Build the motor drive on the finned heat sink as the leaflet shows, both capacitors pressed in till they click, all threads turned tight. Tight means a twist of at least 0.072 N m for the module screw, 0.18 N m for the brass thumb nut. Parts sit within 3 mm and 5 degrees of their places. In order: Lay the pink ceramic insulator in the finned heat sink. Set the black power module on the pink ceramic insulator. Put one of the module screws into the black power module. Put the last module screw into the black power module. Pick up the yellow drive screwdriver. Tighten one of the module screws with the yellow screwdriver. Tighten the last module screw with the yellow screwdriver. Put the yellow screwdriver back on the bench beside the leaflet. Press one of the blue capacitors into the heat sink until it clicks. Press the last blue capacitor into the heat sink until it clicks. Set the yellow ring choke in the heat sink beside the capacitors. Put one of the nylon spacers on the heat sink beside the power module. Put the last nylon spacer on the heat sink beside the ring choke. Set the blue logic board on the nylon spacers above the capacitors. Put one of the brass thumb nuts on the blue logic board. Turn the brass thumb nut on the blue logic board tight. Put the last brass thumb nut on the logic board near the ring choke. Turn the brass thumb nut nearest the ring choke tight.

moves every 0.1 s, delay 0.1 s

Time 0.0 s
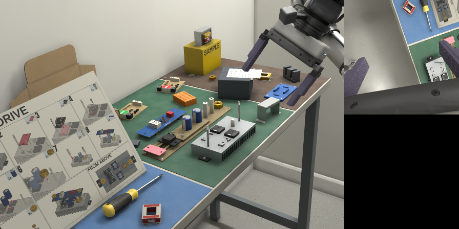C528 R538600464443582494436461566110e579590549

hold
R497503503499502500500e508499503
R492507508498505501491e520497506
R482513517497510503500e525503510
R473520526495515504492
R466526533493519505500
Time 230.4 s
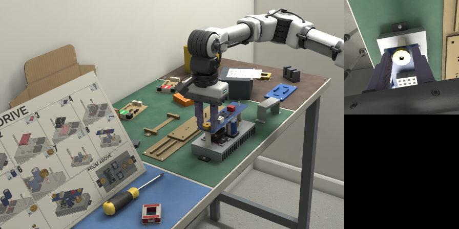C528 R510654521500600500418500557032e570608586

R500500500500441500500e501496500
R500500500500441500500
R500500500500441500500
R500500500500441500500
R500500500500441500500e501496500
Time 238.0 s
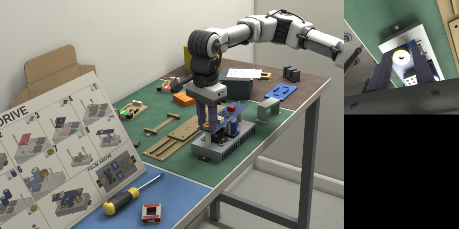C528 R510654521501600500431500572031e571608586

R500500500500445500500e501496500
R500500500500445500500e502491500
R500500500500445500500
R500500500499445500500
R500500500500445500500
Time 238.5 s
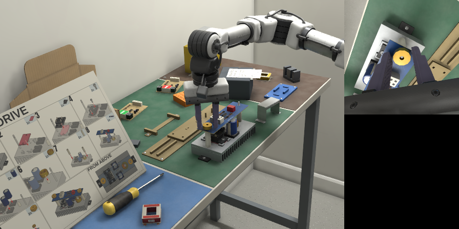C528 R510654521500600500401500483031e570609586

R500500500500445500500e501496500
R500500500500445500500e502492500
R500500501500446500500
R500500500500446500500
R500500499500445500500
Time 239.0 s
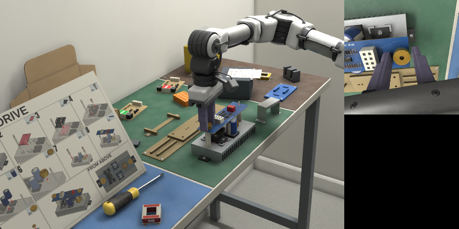C528 R510654521500600500450500413031e571609586

R500500500500445500500
R500500500500445500500
R500500500500457500500
R500500500500477500500
hold
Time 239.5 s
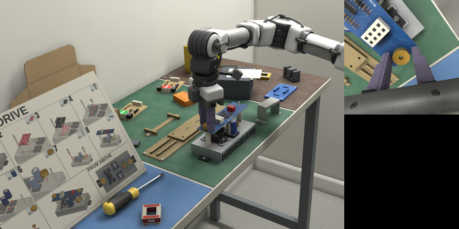C528 R510654521500600500542500409031e570612586

hold
hold
R500500500500500500482
hold
hold
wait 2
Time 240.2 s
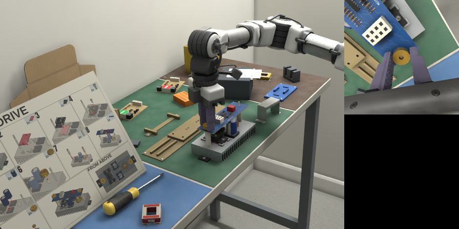C528 R510654521500600500544500410025e570613586

hold
R500500500500513500500
R500501500500535500500e504481500
R500501500500552500500
R500501500500558500500
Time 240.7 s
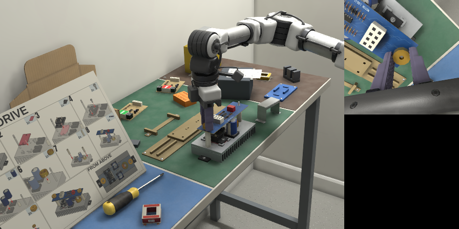C528 R510654521500600500514500401024e570610586

R500501500500559500500
R500501500500559500500
R500501500500559500500
R500501500500559500500
R500500500500559500500
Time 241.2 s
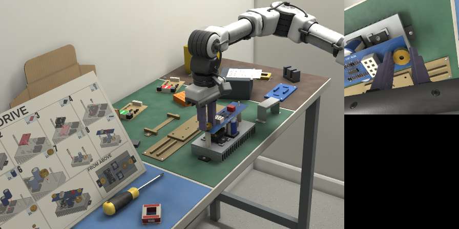C528 R510654521500600500422500438024e572602586

R500500500500559500500e502492499
R500500500500559500500
R500500500500559500500
R500500500500559500500
R500500500500559500500
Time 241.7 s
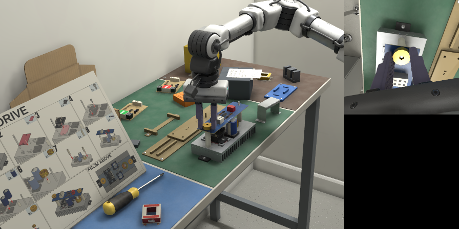C528 R510654521500600500407500536024e573597585

R500500500500560500500e502492498
R500500500500559500500e500500500
R500500500500559500500e499506502
R500500500500559500500
R500500500500559500500e500497499
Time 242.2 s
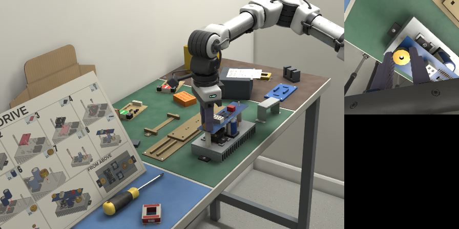C528 R510654521500600500485500599024e574594585

R500500500500559500500e500502501
R500500500500559500500
R500500500500560500500e499502500
R500500500500560500500e500502501
R500500500500498500500e500498499
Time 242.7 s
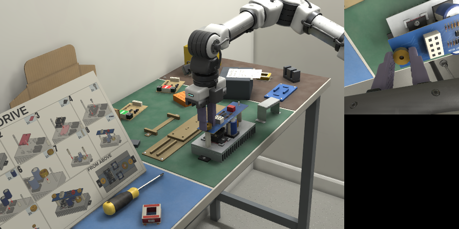C528 R510654521500600500578500563023e574593584

R500500500500474500500e501496499
hold
hold
hold
R500500500500504500500
R500500500500508500500
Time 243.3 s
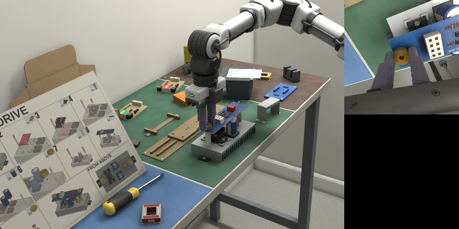C528 R510654521500600500570500572023e574593584

R500500500500507500500
hold
hold
R500500500500502500511
hold
hold
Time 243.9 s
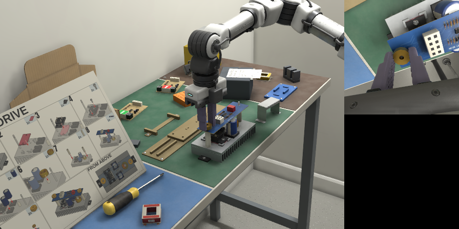C528 R510654521500600500574500567023e574592584

hold
hold
hold
R500498500
R500495500
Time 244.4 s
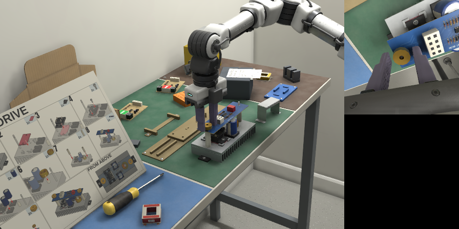C528 R510654521500600500575500566034e574592584

R501488503e502500502
R502482508501500501500e504505506
R505481520502500502500e512505512
R509487534503500502500e523501518
R512493547504501503500e532498522
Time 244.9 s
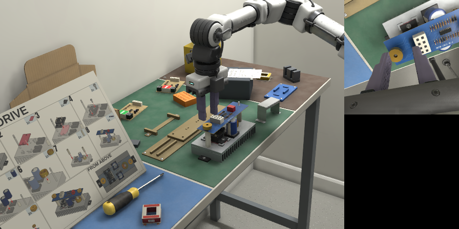C528 R512647526498600502575500566034e577593586

R514498554505501504500
R515500556505500504503
R515501556505500504500
R514501556506501504500
R514500557506501504500
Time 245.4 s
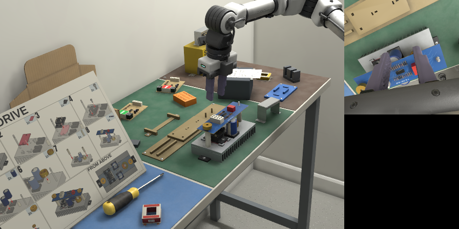C528 R519646554491599510576500565037e596592598

R515500557505500504500
R515500557505500504500
R515500556505501504500
R514500556505501504500
R514500556505501504500
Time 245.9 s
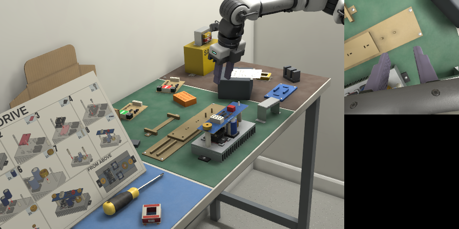C528 R527646583484597519577500564037e617594605

R515500556506501504500
R514500556506500504503
R514500557506500504500
R514500557505501505500e529512502
R515500556505501505500e527512501
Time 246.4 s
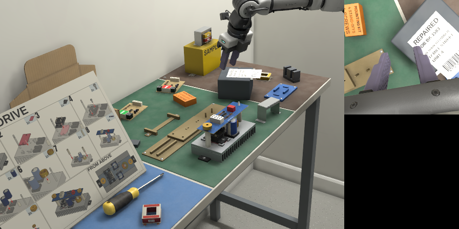C528 R533646610478594527577499564037e635597607

R515499556505501504500e525511500
R515499557506501504500
R515499557506501504500
R515500556506500504500
R514499556505500505500
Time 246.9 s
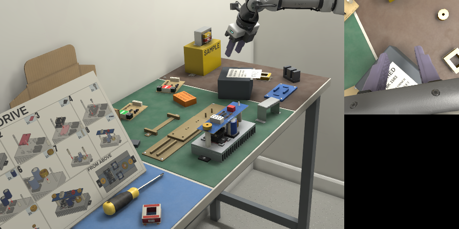C528 R542646642471588537578500563040e647603607

R514499557505501505500
R513502552505501504500
R512508545505501503500
R509518532504500503500
R505529518
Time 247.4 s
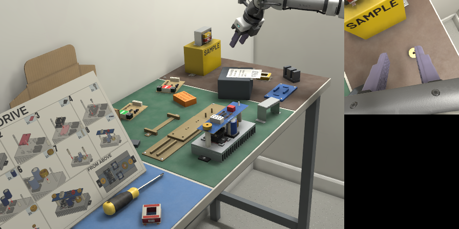C528 R549648668466583544579500562040e651609607

R501537506
R500540501
R500534500
R500524500
R500514499
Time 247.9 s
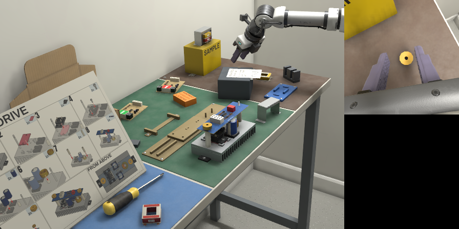C528 R549665671465582545578500562040e653619608

hold
hold
hold
R500502501
R500505502500501500500
R500509502
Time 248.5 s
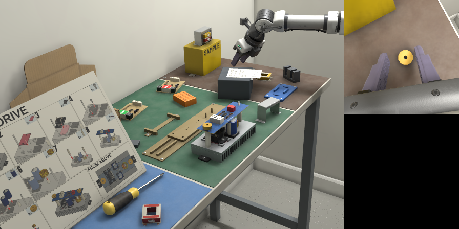C528 R550669671465582545578500562040e653620608

R500511502
R500512501
R501511501
R500508500
R500505500
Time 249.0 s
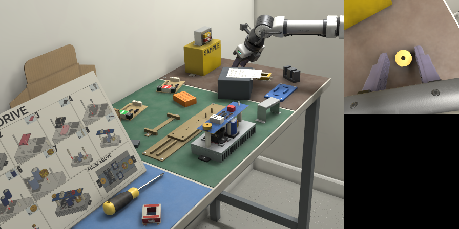C528 R550674671465582545579500561040e653623608

R500503500
hold
hold
R500499500500501500481
hold
hold
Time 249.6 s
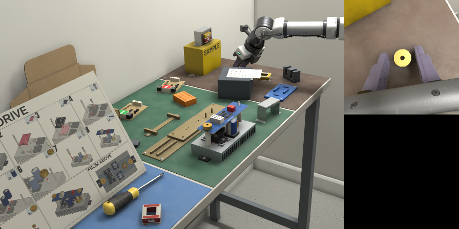C528 R550675671465582545579500561040e653624608

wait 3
R500500500500500500495
hold
hold
R500496500
R500490500
R500479500
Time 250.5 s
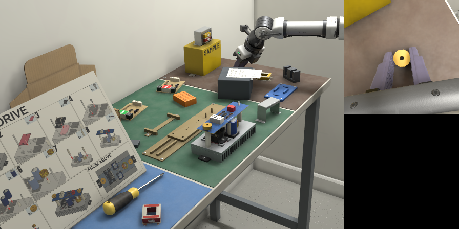C528 R550675671466582545579500561025e652624608

R500469500
R500460500
R500455499
R500454498
R499458495
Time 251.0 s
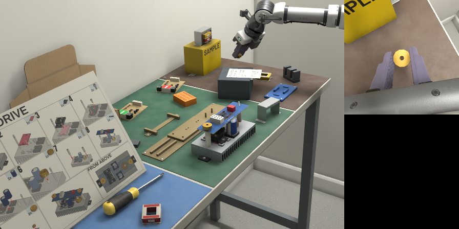C528 R550658671465582545579500561025e652615608

R497467485
R496477473
R495489459
R494497450
R493500446
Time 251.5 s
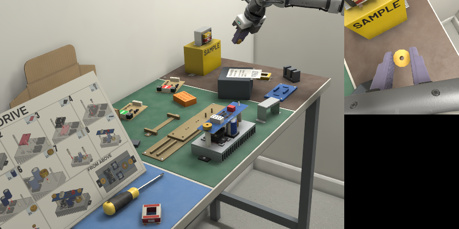C528 R548643661465582546579500561025e654607606

R493500445
R493501445
R493501445
R493501445
R493500445
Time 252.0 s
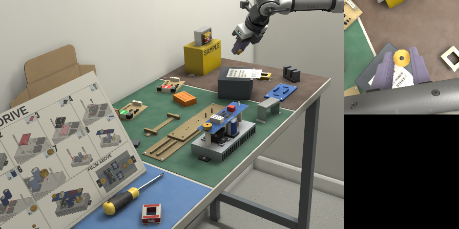C528 R545643636465582546580500561025e655602605

R493500446
R493500446
R493501445
R493500445
R493500445
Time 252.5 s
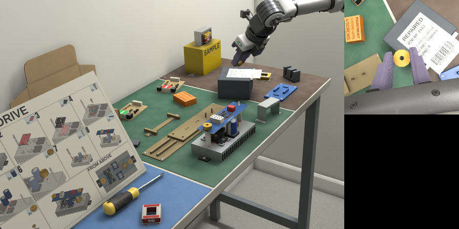C528 R541643608465582546580500561025e647596605

R493500446
R493500446e462491500
R493500445e453504502
R493500445e449505500
R493502448
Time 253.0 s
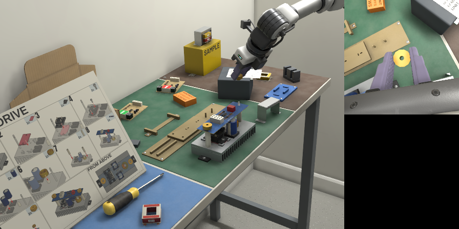C528 R537642576465582546579500561025e628592605

R494505456
R496510466
R497512480
R499511491
R500506498
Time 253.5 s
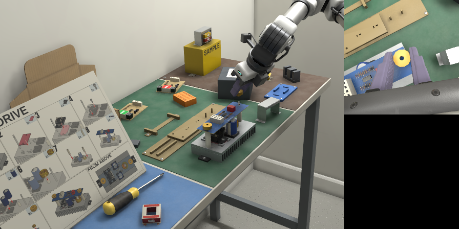C528 R535646556465582546579500561025e608590602

hold
hold
R500502500
R500503500
R500505499
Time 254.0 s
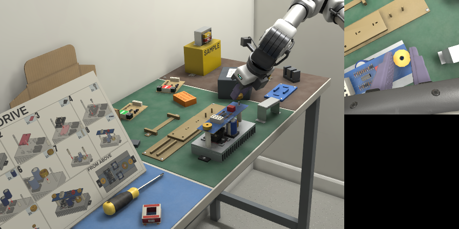C528 R535648556465582546579500561025e607591602

R500507499500500499500
R500508500
R500507500
R500505500
R500503500
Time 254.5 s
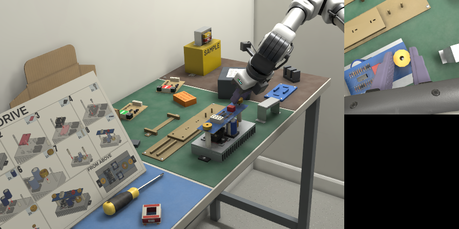C528 R535651555466582546579499561025e606592602

hold
hold
R499501500500500500510
R499501500500500500508
hold
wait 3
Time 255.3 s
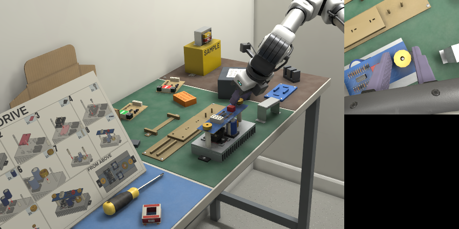C528 R534652555466582546579499561033e606592602

R501500500497500499500
R501501500493500496500
R500502500490501492500
R500502499487501490500
R500502498485500489500
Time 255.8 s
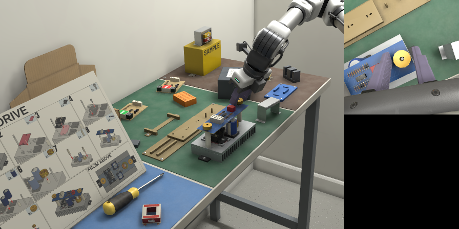C528 R535653555473589537580499560033e607595603

R501502499484500488500
R501502499484500488500
R501502499484500488500
R501501499485500489500
R500501499488500491500
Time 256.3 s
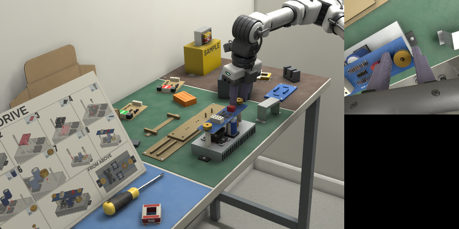C528 R535654555493599510580500560033e609603606

R500501499492489493500e496515502
R500501499496468496500
R500500500499452499500
R500499500500447501500e501498500
R500500500500446501500
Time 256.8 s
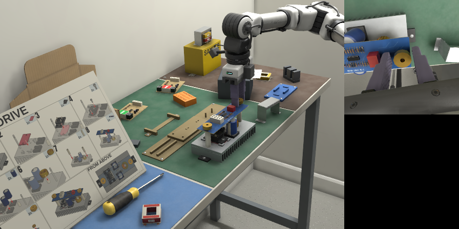C528 R535654554500600499543500590033e607610607

R500500500500446500500
R500500500500446500500e499502500
R500500500500446500500e501493499
R501500500500446500500
R500500500500446500500e498504500
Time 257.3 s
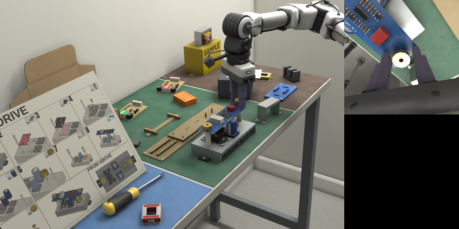C528 R535654554500600500451500587033e607609607

R499500500500446500500e502494500
R500500500500446500500
R500500500500446500500
R500500500499446500500e500505501
R500500501499446500500e502493499
